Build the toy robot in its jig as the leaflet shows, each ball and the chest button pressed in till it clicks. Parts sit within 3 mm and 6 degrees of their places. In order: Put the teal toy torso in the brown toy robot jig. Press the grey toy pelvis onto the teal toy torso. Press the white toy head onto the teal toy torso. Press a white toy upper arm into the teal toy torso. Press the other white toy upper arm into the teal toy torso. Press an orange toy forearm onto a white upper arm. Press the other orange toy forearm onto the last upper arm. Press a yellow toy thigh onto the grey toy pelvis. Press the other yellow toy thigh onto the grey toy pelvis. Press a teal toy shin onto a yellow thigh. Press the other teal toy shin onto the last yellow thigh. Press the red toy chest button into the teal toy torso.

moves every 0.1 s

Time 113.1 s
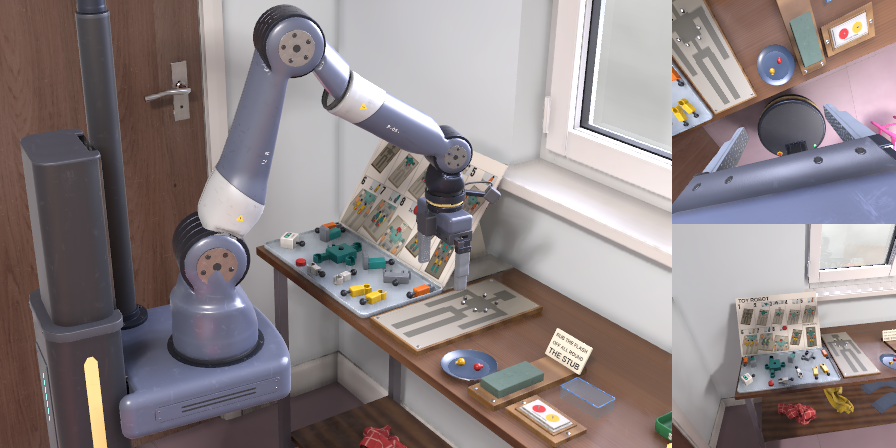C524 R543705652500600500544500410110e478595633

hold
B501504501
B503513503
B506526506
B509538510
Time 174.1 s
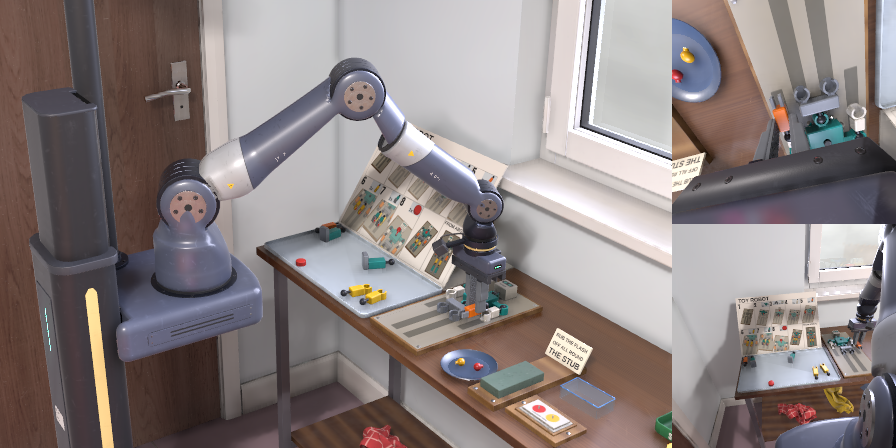C524 R567749699500600500446500584017e505632692

R499510500
R499509500
R499508500
R499507499
R499507500
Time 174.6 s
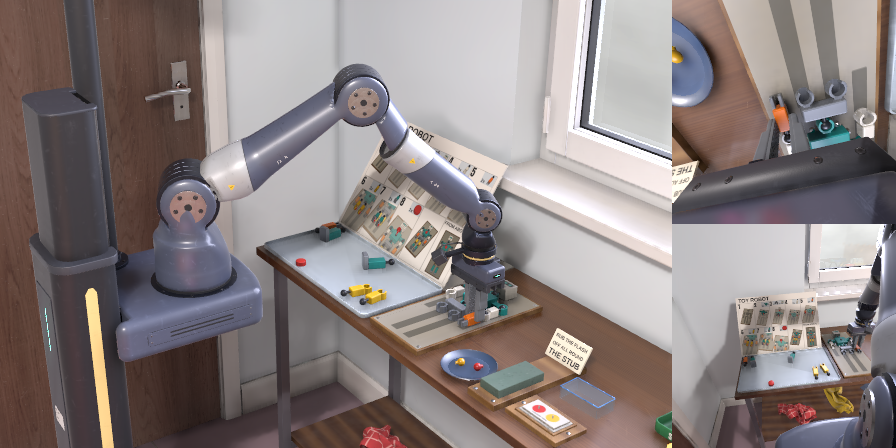C524 R567753699501600501446500584017e507635693

R498509499
R498510499
hold
hold
R498504499
R498500500499500501510
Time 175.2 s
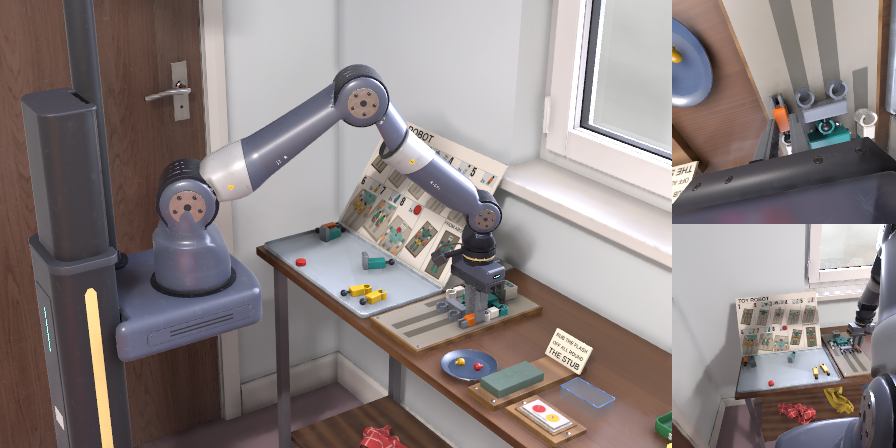C524 R567754699501600501446500584017e507635693

R498499500499500501508
hold
hold
R500497499
R500491499
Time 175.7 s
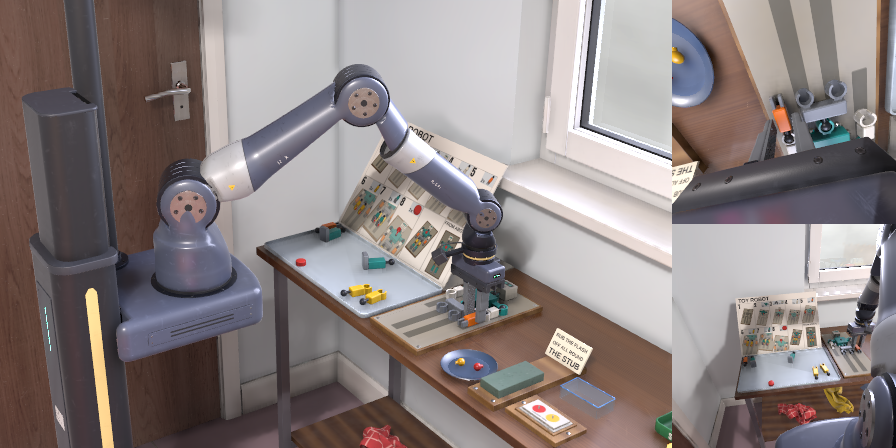C524 R567753699500600500446500584025e507635693

R499484501
R495479507
R489479514500499500500
R481485526500495500500
R474491537500489500503
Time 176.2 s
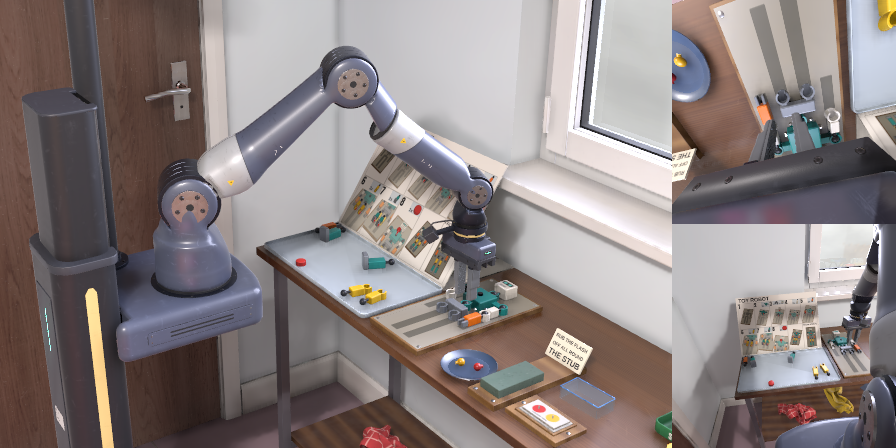C524 R561744708500600500441500581025e501627696

R470496543500481500500
R470498543501474500500
R470499544501466500500
R470500544500461500500
R470500544500458500500
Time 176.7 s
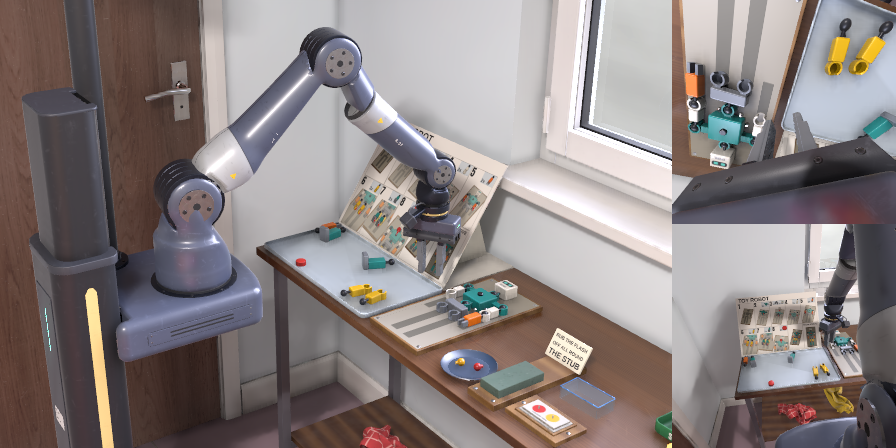C524 R545744733501600499406501534028e493622710

R469499543501457501500
R470499543501458501500
R470499543500459500500
R470499544500458500500
R470499543501458500500
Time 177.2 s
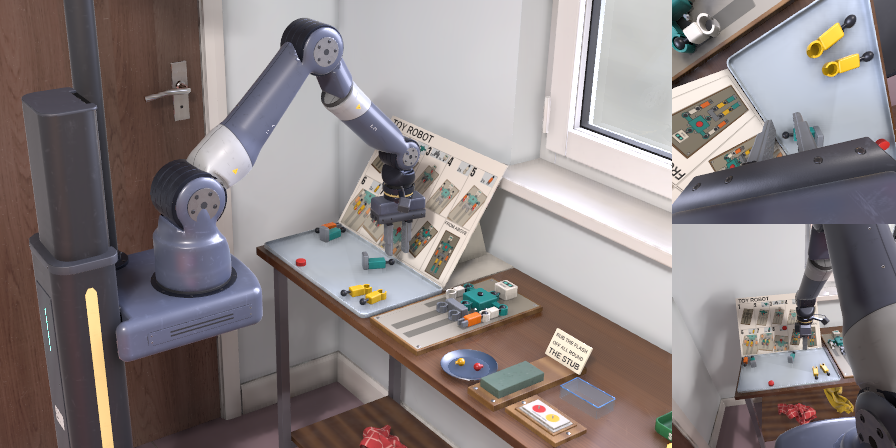C524 R529743757500600499410500456028e484620723

R471500543501458501500
R471500543501458501500
R471499543501458500500
R470499543500459500500
R470500543500459500500
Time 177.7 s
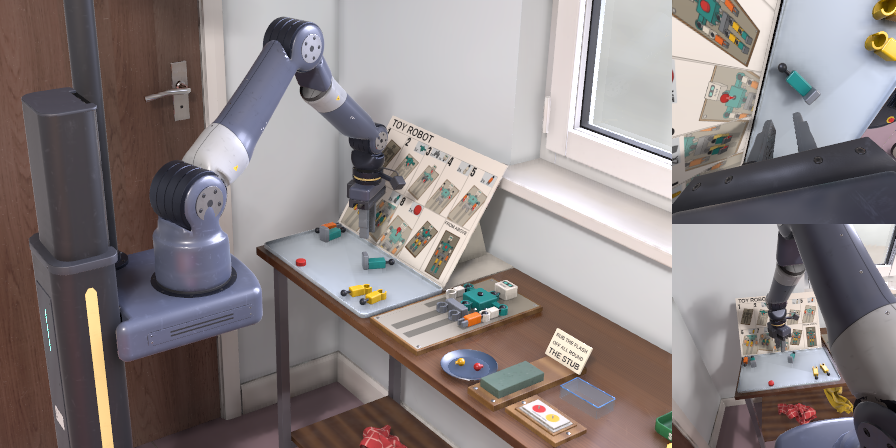C524 R513744781500600499468500405028e475623736

R471500543501458500500
R470499543501458501500
R471499543500460501500
R472500541500465500500
R473502539501472500500
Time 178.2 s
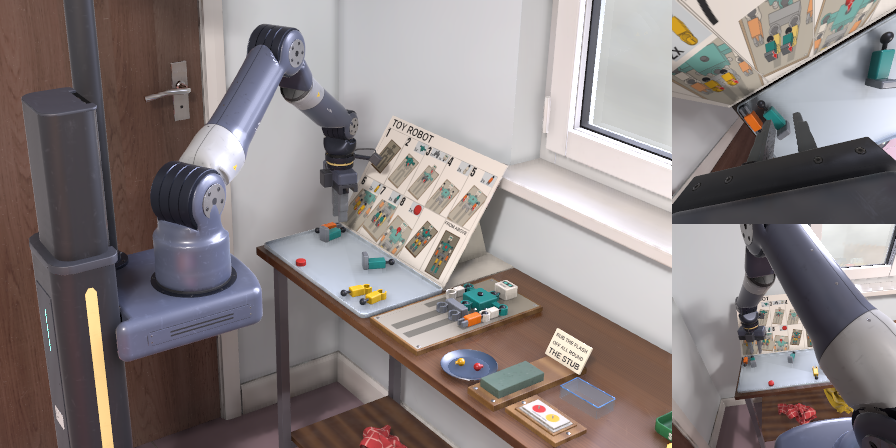C524 R497744805500600500539499408028e466629749

R476504534501480500500
R482506526500488500500
R489507515500494500500
R495507507
hold
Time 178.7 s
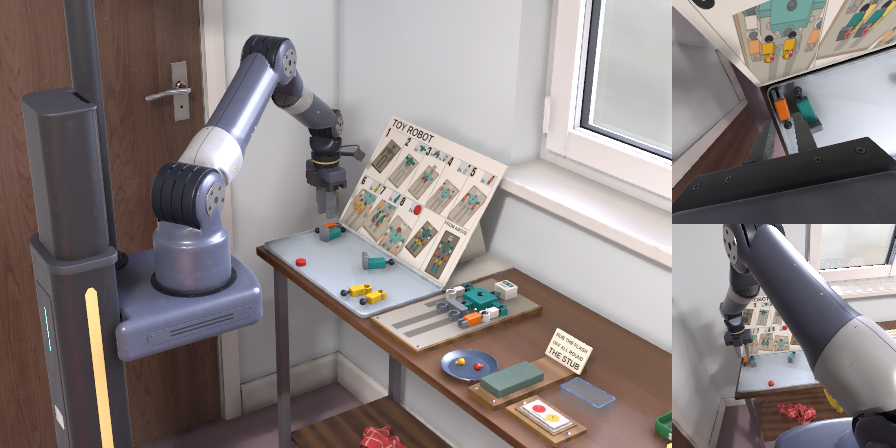C524 R490748816500600499554499416028e462635756

hold
R500499499
hold
hold
hold
R500499498
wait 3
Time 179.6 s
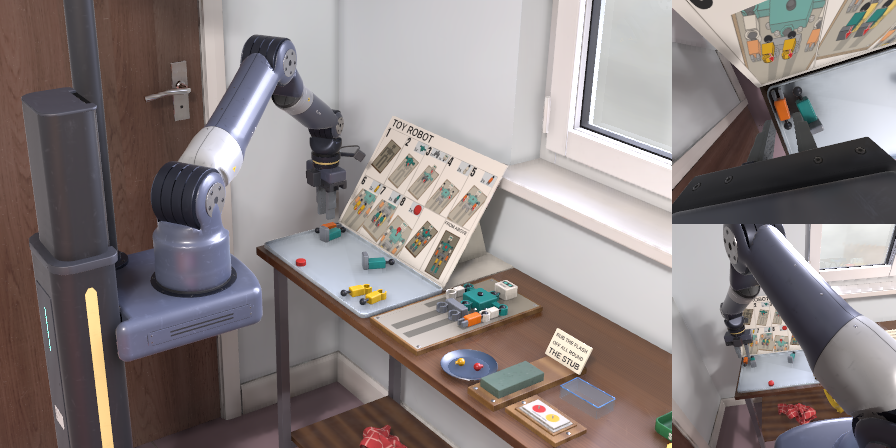C524 R490748816500600500554500416028e462636756

R497502499
R495506499
R496510499500501500500
R499511498
R500511499
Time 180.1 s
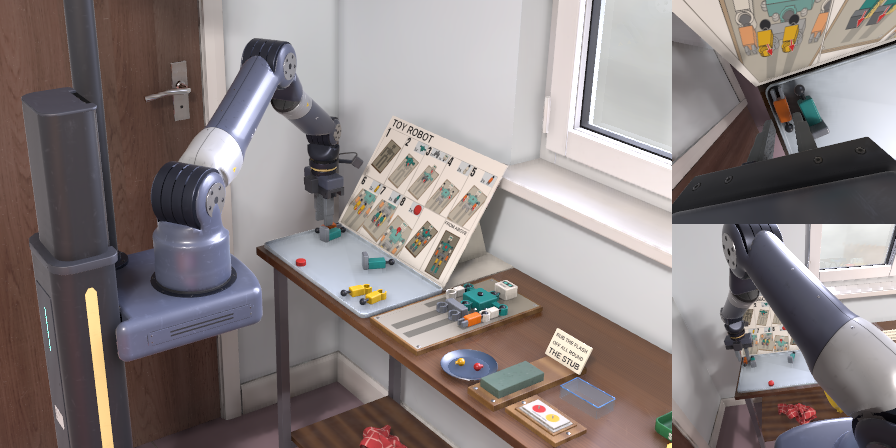C524 R489752815500600500553499415028e462638757

R500510499
R499508499
R500504499
R500501499
hold
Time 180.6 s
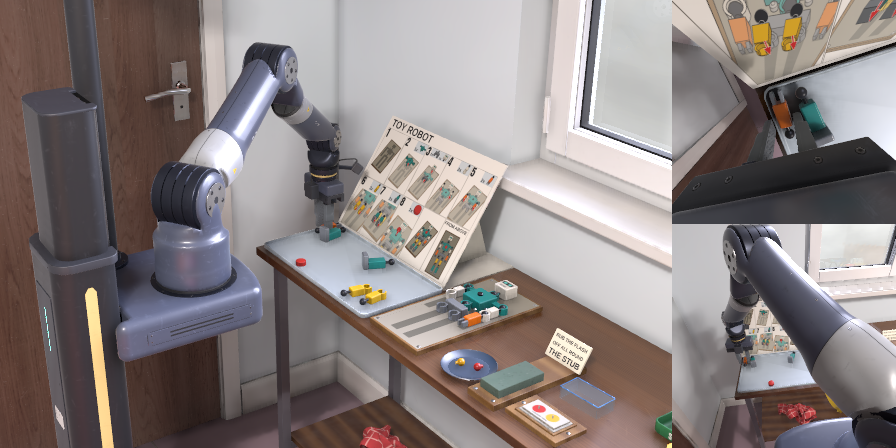C524 R489756815500600500553500415028e462640758

R500499499501500500472
hold
hold
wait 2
R499499499
hold
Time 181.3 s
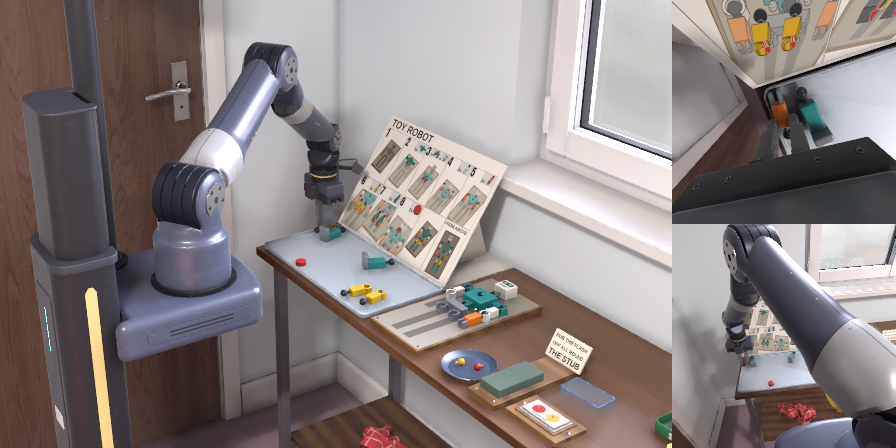C524 R489756815500600500553500415017e462640758

hold
hold
R500491499
R501483498
R504474493500501500500
R509470485499502501500
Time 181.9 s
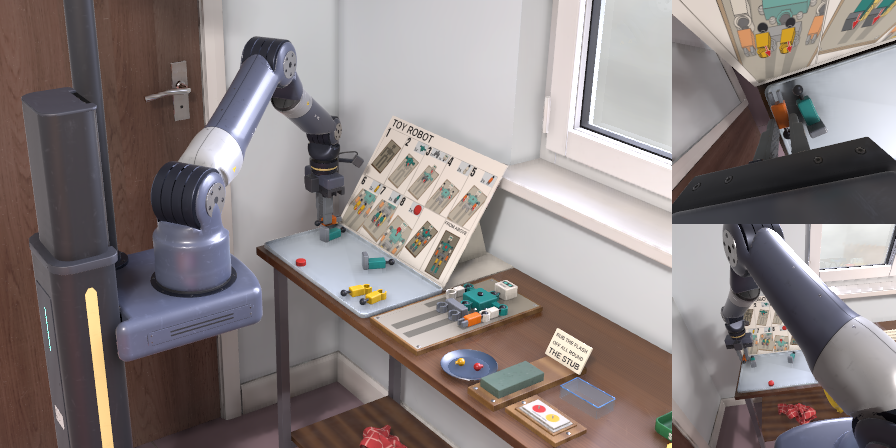C524 R490749814500600500553500415017e462635756

R518475474500508500500
R525485464500516500500
R527493459500526500500
R527497459500534500500
R527499461500539500500
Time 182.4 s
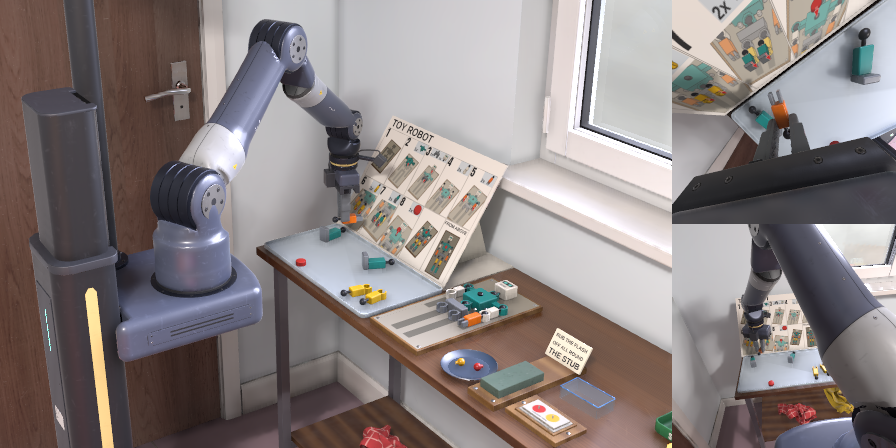C524 R502742796500600501517501402017e468625744

R527499461499543500500
R527499461499546500500
R526499461500546500500
R527499461500545499500
R526499462499545499500
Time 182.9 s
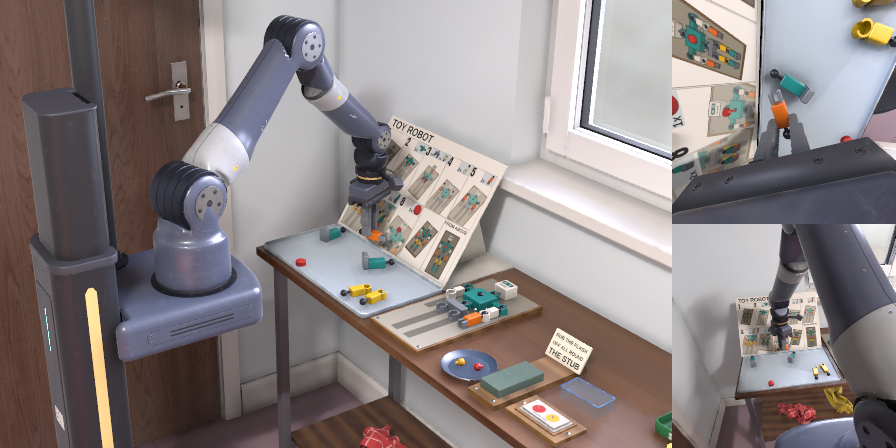C524 R517742775500600501438500421017e477621734

R525500463499545500500
R525499463500545500500
R526499463500545500500
R526499463500545500500
R526499462499544499500
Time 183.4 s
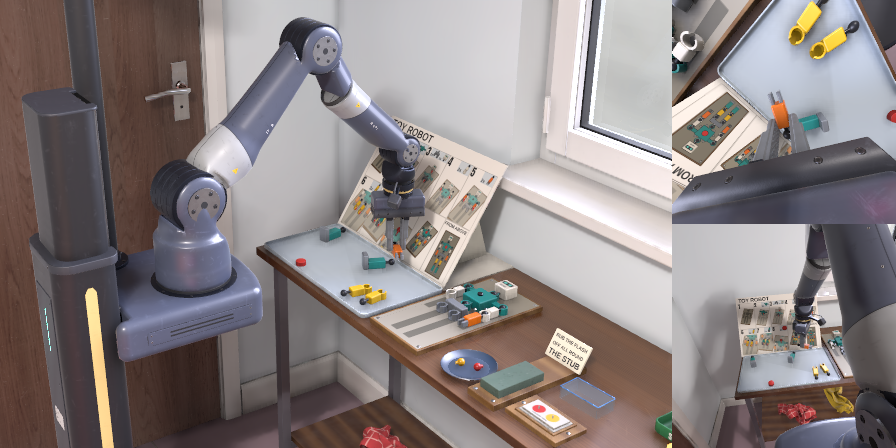C524 R531742755499600500400499495017e485620723

R526499462499545499500
R526499462500545500500
R527500461500544500500
R527501462500539500500
R525503464499532500500
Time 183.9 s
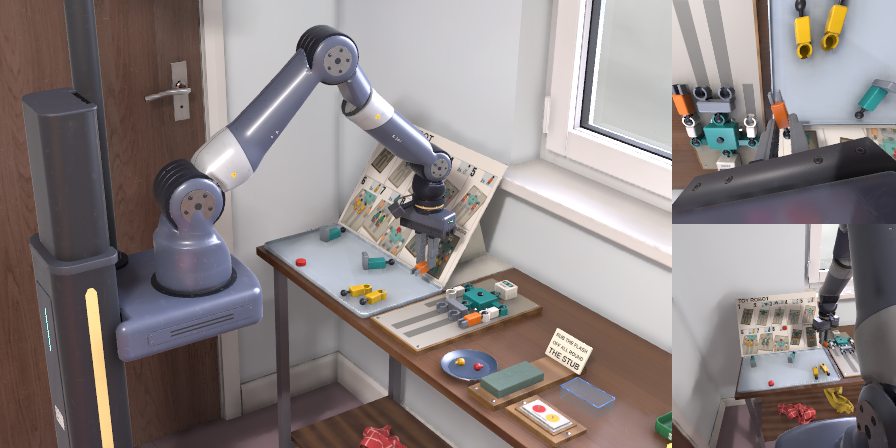C524 R545742736500600500424499565017e493622711

R520506469499522500500
R516509476500513499500
R510509485500507499500
R504508493
R501504498
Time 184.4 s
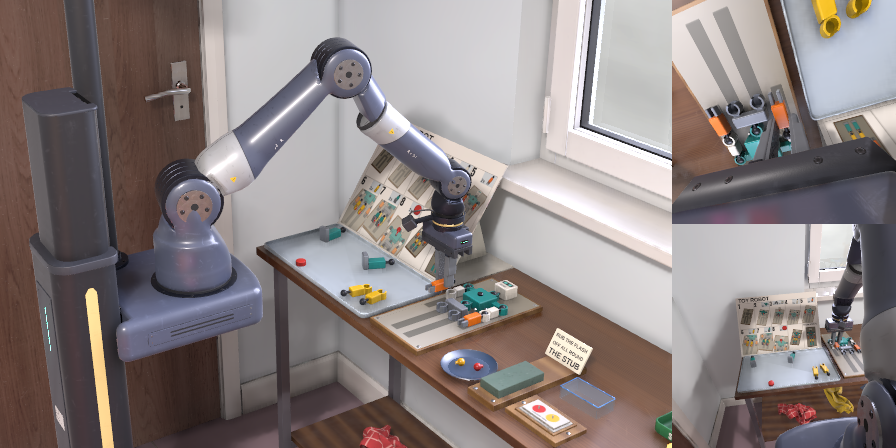C524 R554747723500600500447500585017e498626706

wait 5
R499500500
hold
R499499500
R499499500
hold
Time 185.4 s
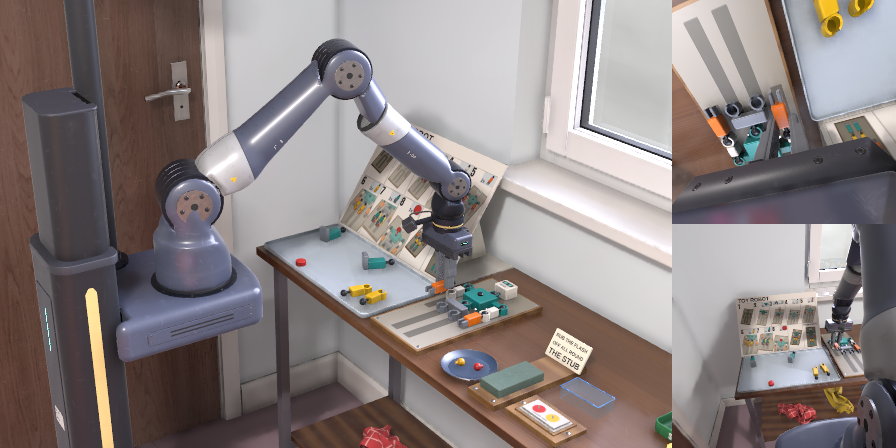C524 R554747723500600500447500585017e498626706

R498502500
R498505500500499500500
R498508500
R499510500
R499510499
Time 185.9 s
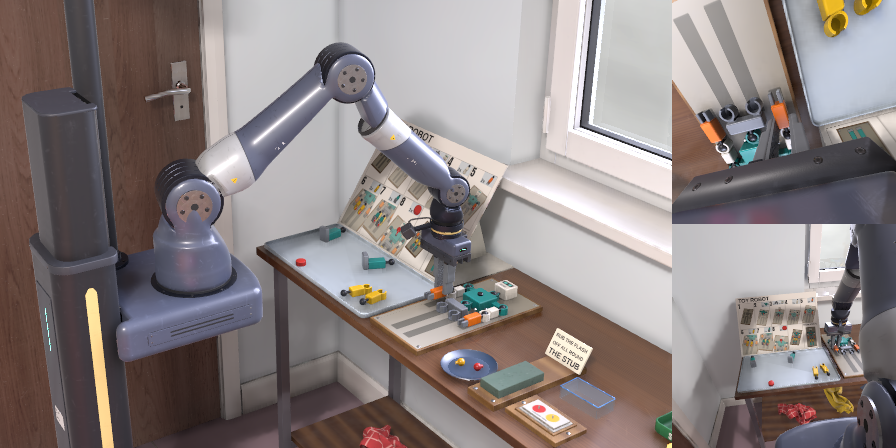C524 R553751724500600500446500584017e500628707

R499509499
R499507499
R499506500
R499507499
R498508499
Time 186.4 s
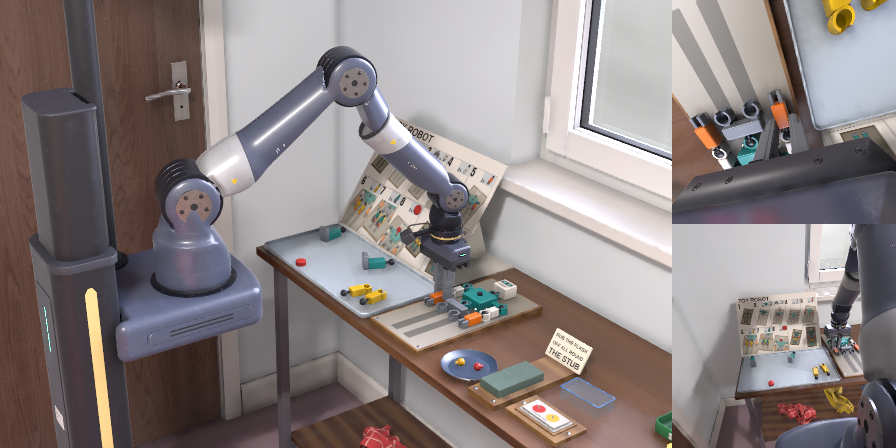C524 R553754724500600500446500584017e501630707

R498509499
hold
hold
R498504499
R499500500500500500510
R499499500500500500508
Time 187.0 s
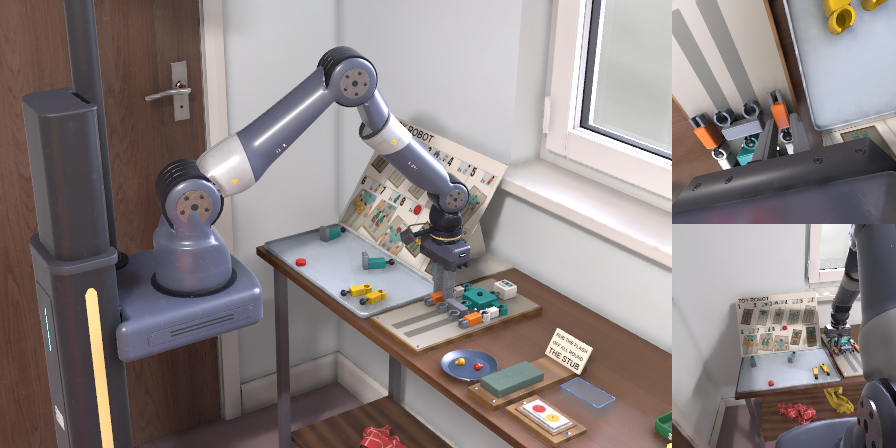C524 R553754724500600500446500584020e501630707

hold
hold
R499497499
R499491499
R498483500
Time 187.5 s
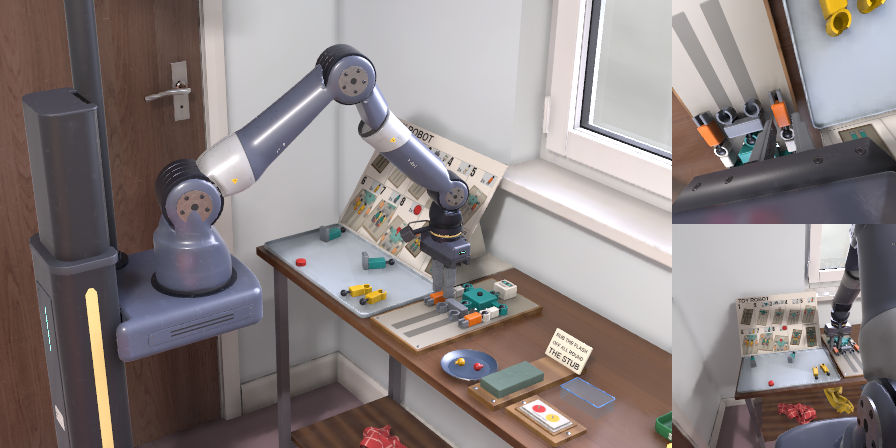C524 R553751724500600500446500584025e500629707

R491479501
R483479503500498500500
R477485504500491500500
R473492505500484500513
R474497505500473501500
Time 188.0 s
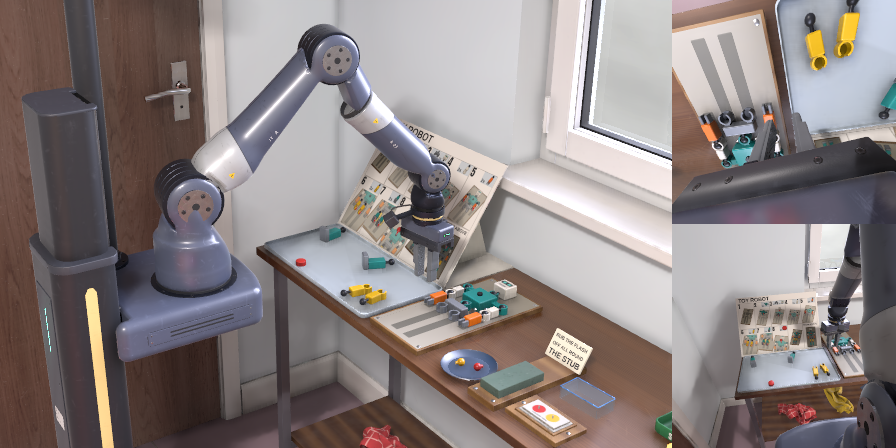C524 R542744726500600500432500573030e492620707

R476498504500464501500
R478499504500458500500
R479499504501454500500
R480499503501452500500
R482499503500453500500
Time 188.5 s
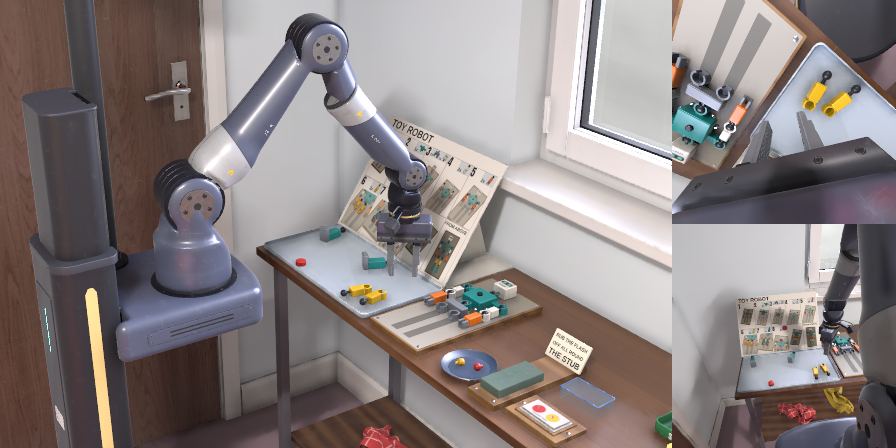C524 R532743728500600500400500509038e487615709

R482499503500453500500
R482500503500453501500
R482499503500452500500
R481500503500452500500
R481500503500453500500
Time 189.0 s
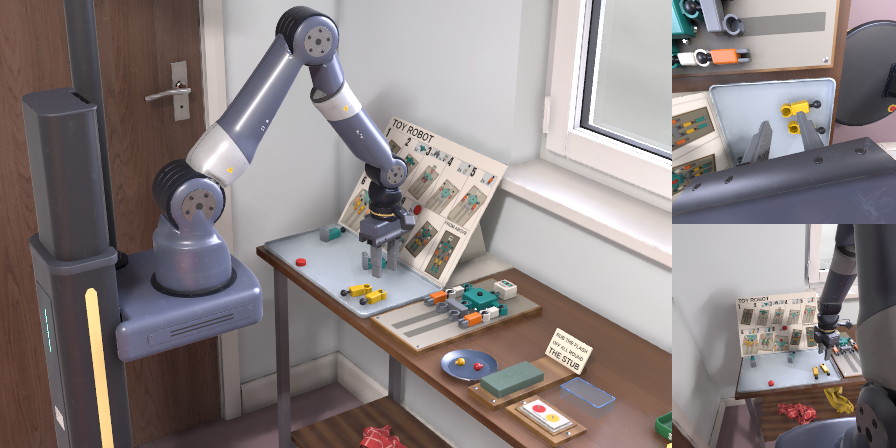C524 R521744730500600500437500422038e483612711

R482500503501453501500
R482500503501452501500
R482501503500453500500
R482501503500457500500
R483502503500463500500
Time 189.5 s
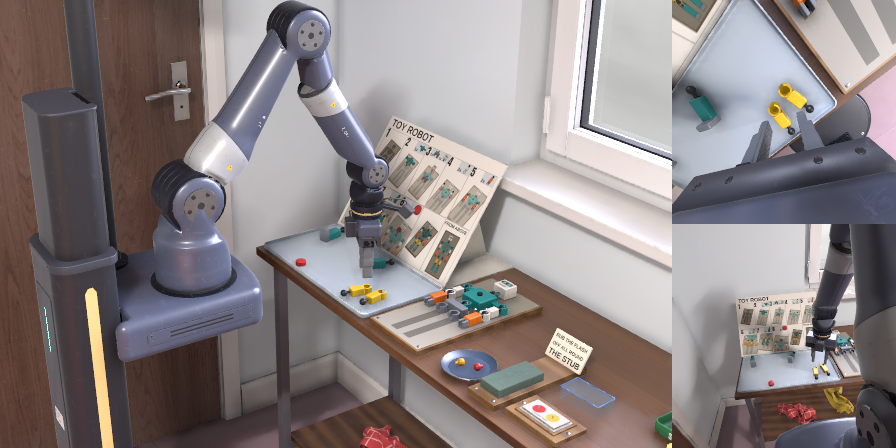C524 R512744733500600500517500401038e479610713

R484503502500473500500
R485505503500483500500
R488507502500492500500
R492507501
R496504499
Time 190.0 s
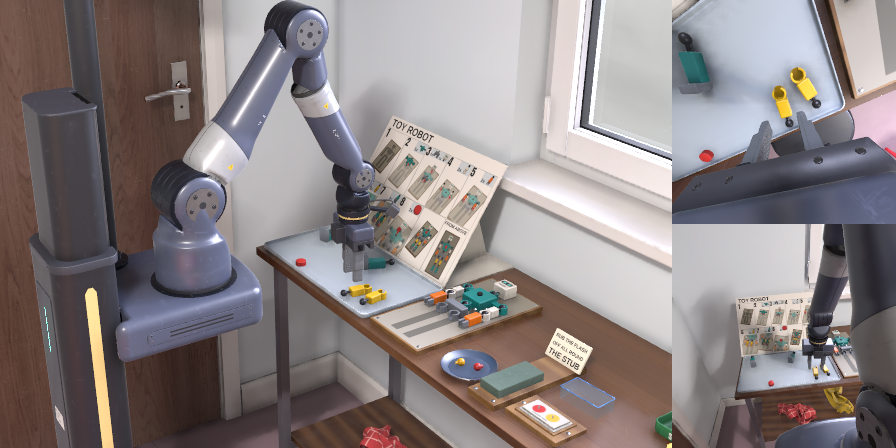C524 R506747734500600500539500408038e478611716

hold
hold
hold
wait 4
R502504499501499500500
R503509500
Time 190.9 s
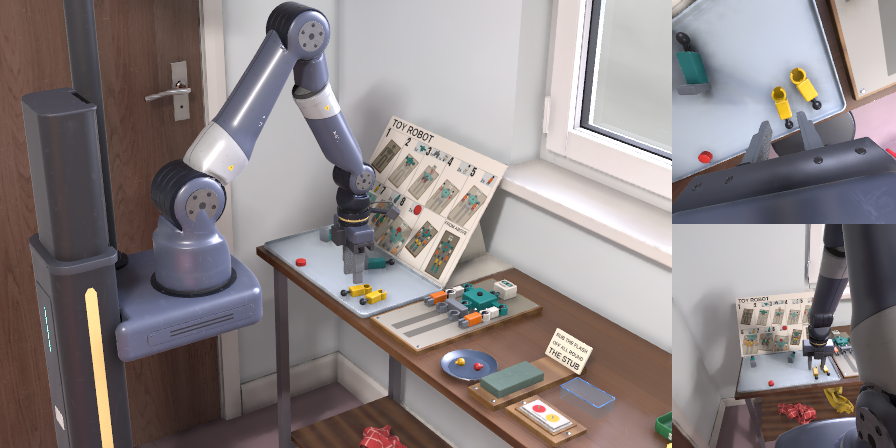C524 R506749734500600501539500408038e478611716

R503514500
R502516499
R501515499
R500511500
R499507500
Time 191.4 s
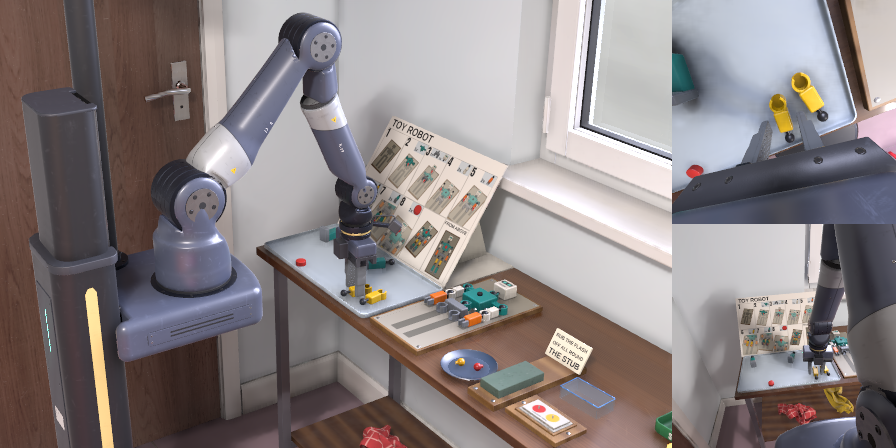C524 R507756734500600501539501408038e484617719

R499504499
hold
R500500499
R500500500500500500462
hold
hold
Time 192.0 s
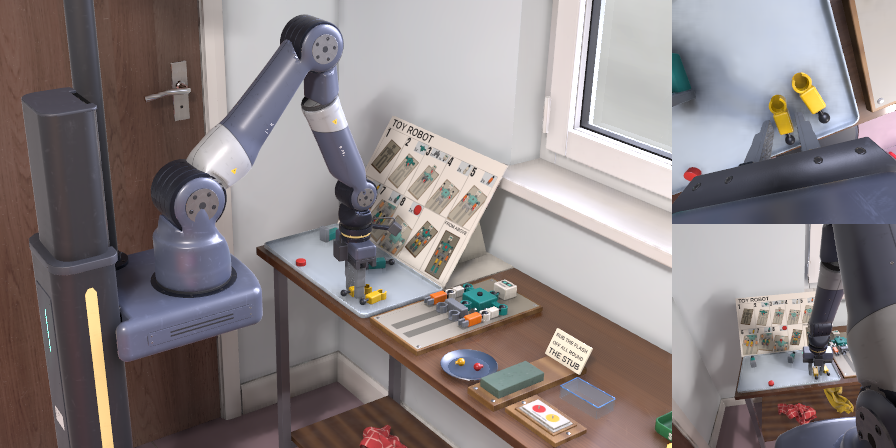C524 R507757734500600500539500408033e485618720

hold
hold
hold
hold
hold
R500491499
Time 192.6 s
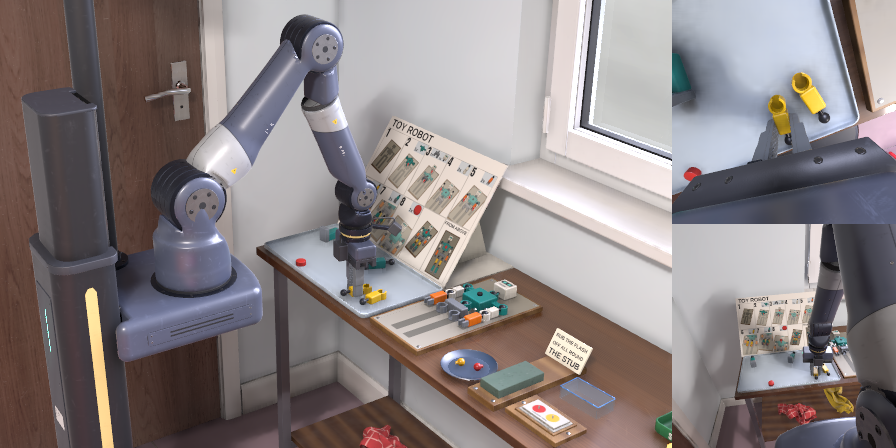C524 R507757734500600500539500408019e485618720

R501482498
R505474495
R511472491500503500500
R518477486500510500500
R522486482500519500500
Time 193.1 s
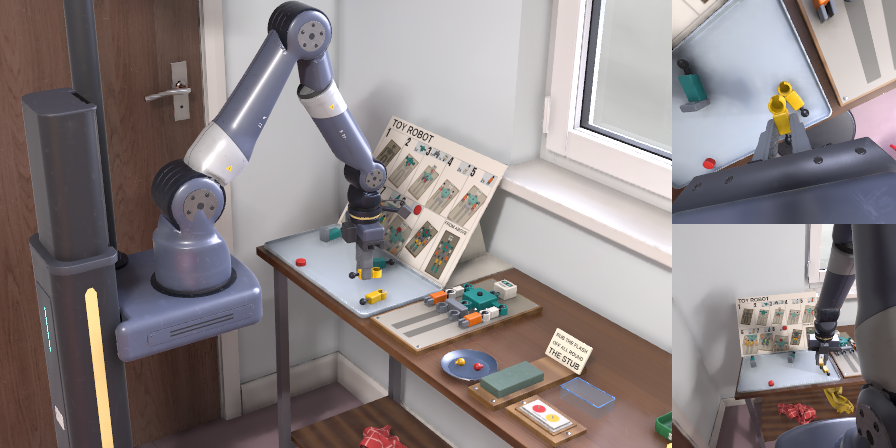C524 R511745730500600501533501406019e479610712

R523493482500530500500
R522497483499538500500
R520499484499543500500
R519500485500546500500
R518500486500547500500
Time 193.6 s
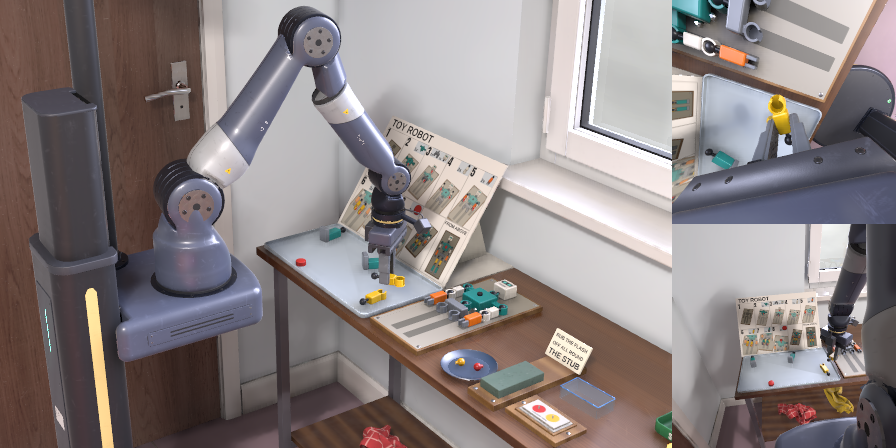C524 R524743720500600500455500411019e484611706

R518500486500547500500
R517499486500546499500
R517499487499546499500
R517499487499547500500
R516500487500546500500
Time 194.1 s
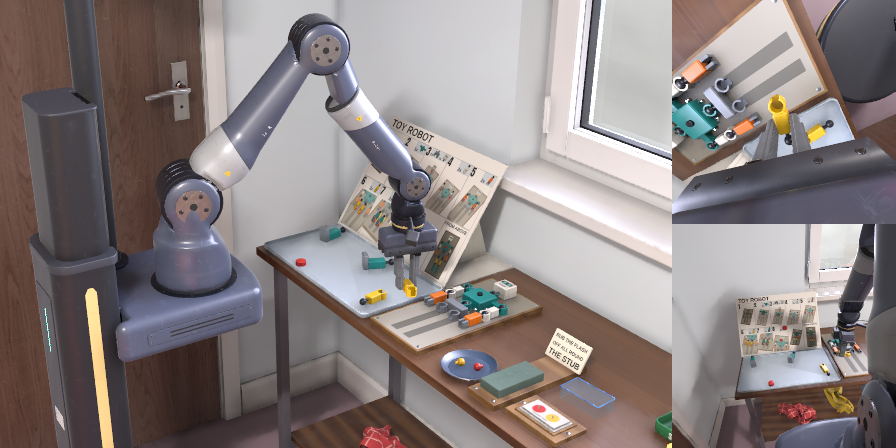C524 R534743713500600500402500478019e488614701

R517500486500547500500
R518500486500546500500
R518501485500547500500
R518501486500546499500
R517502487499541499500
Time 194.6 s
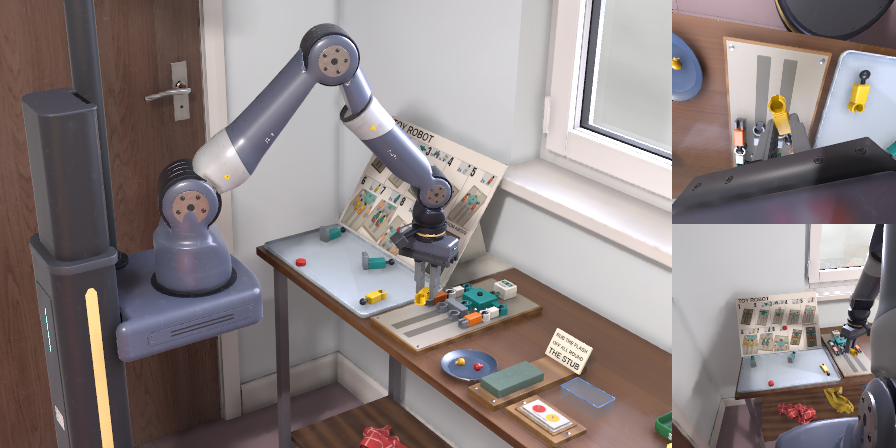C524 R543744706500600500416500554019e493617696

R516503487499535500500
R515505488500526500500
R513507489500517500500
R509508492500508500500
R505508495
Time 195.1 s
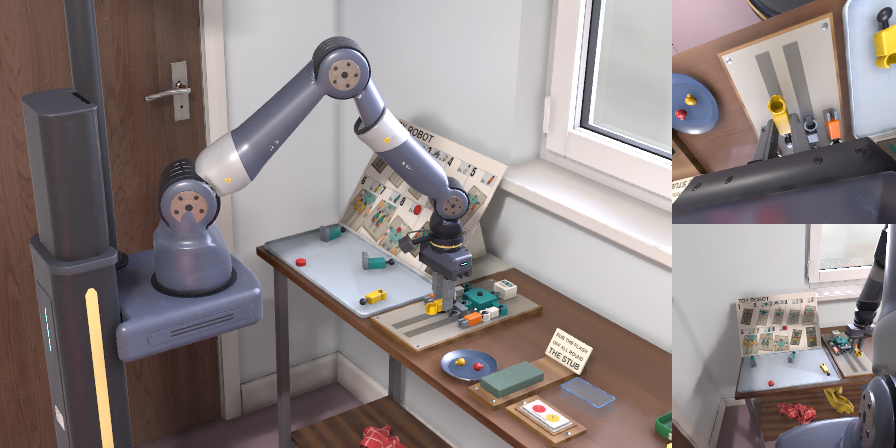C524 R550748700500600500446500584019e498622693

R502505498
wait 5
R499499500
hold
hold
R499504499
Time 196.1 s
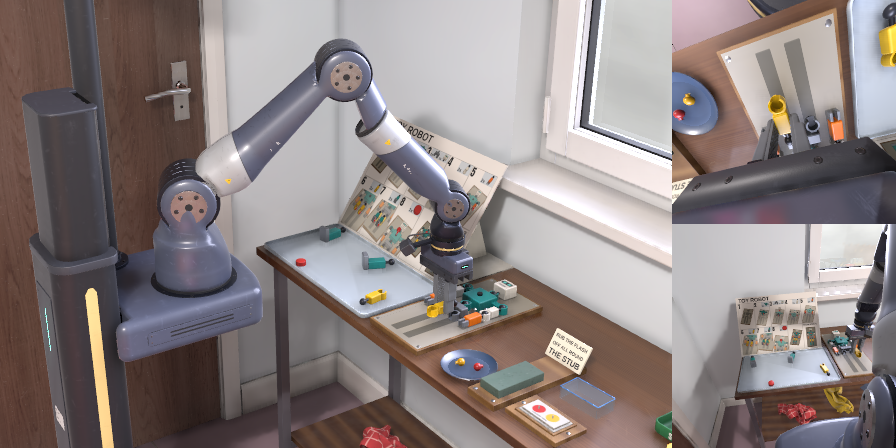C524 R551749700500600500446500584019e499623693

R499509499
R500511499500501500500
R500510499
R500509500
R499508500
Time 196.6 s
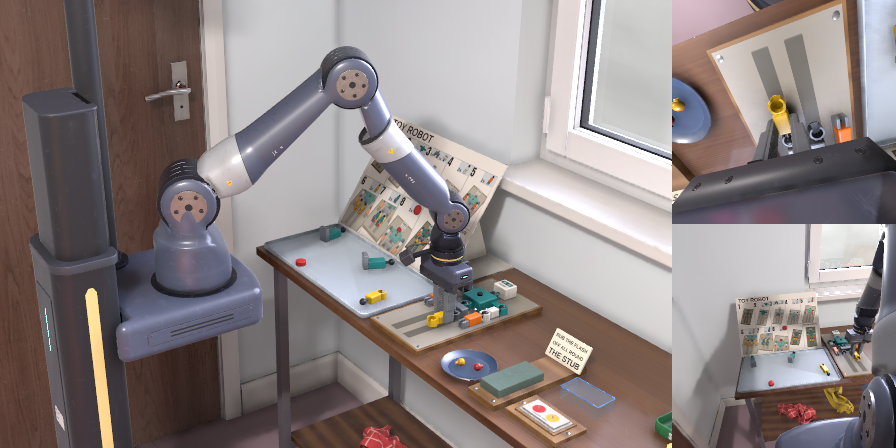C524 R551755700500600500447500585019e501627693

R499507500
R499507499
R498509499
R498509499
R498510499
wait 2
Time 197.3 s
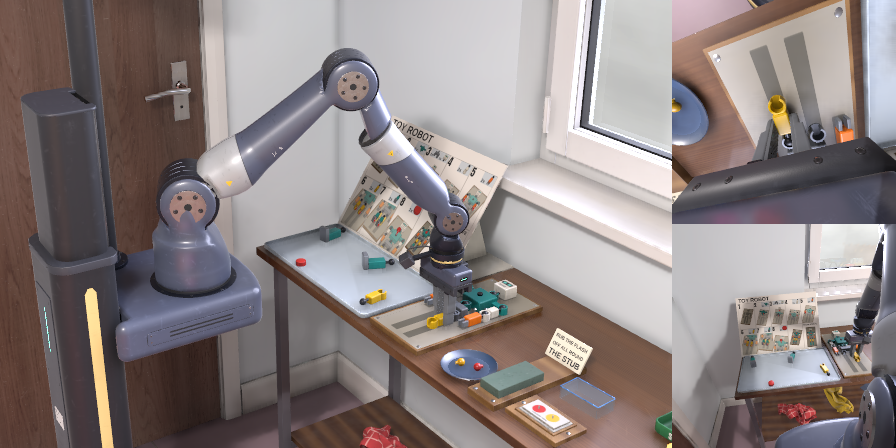C524 R551755700500600500447500585019e502628693

hold
R498504499
R499500499500500500510
R499499500500500500507
hold
hold
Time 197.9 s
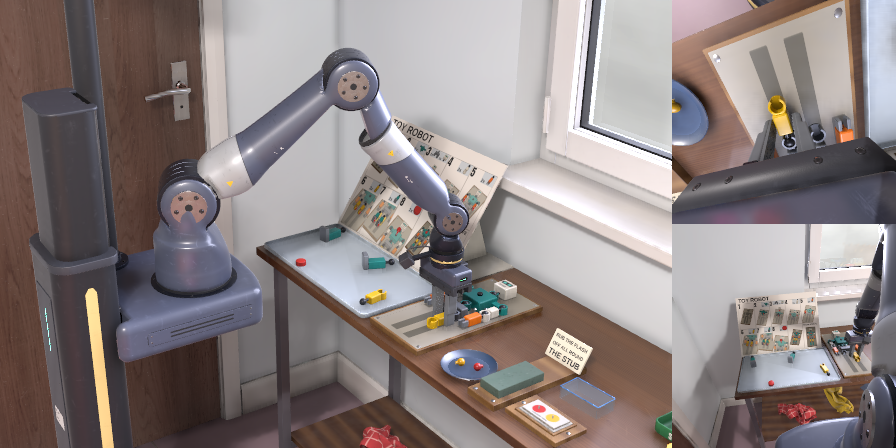C524 R551755700500600500447500585026e502628693

R499498499
R499492499
R499484500
R494477504
R486475509500499501500
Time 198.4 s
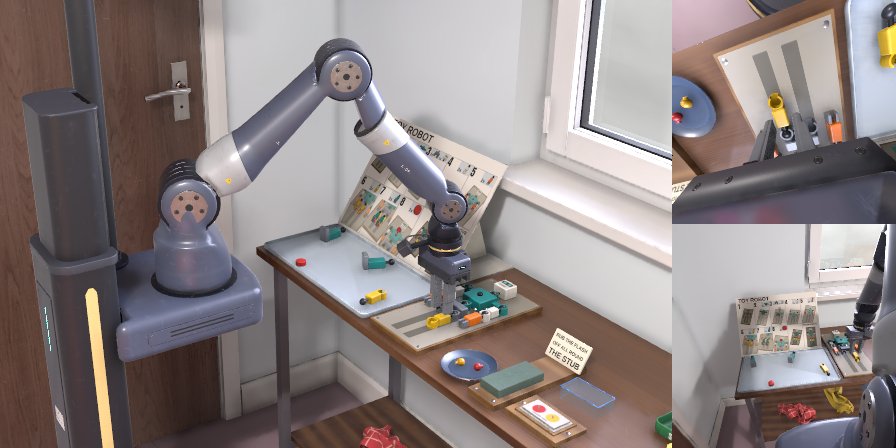C524 R550749700500600500447500585026e499623693

R474480518500497500500
R463488526500496500512
R458495529500495500500
R457498529500494500500
R459500528500494501500
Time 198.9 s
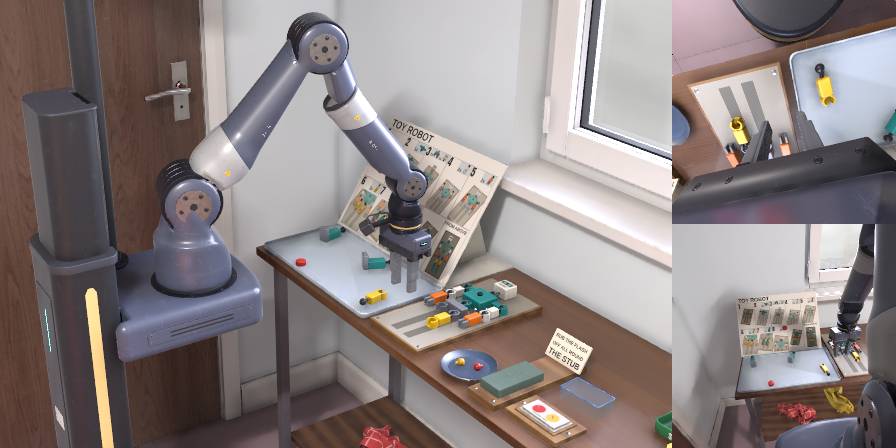C524 R532743714501600500440501580038e487613701

R461502527500494501500
R468505522501495500500
R475507517501496500500
R484508510
R492507505
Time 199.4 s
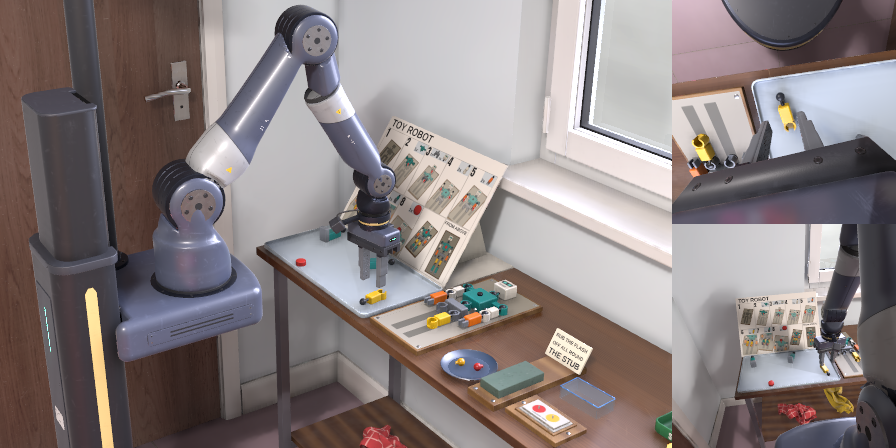C524 R516747725500600500434500575038e482611709

R497504501
R499501500
hold
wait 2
R501504499
R501509498
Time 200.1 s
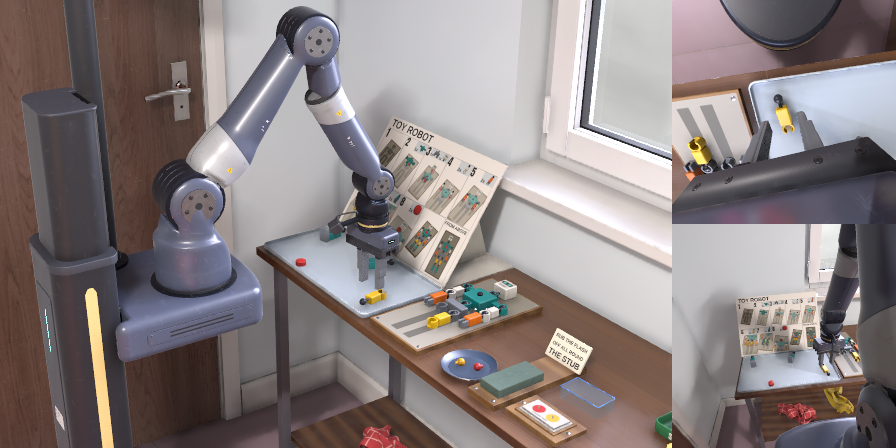C524 R515748726500600500434500575038e483613710

R501514498
R500516499
R500514499
R499511499
R499508499
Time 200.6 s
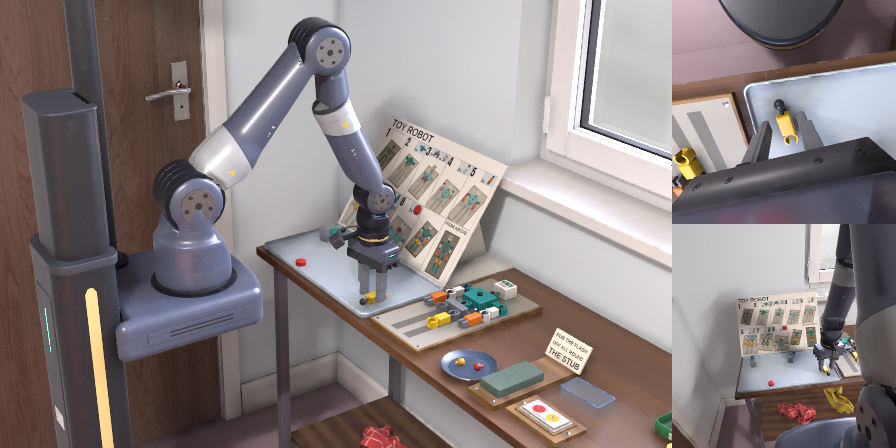C524 R516756725500600500434500575038e488618712

R500505500
hold
hold
R499499499500499500462
hold
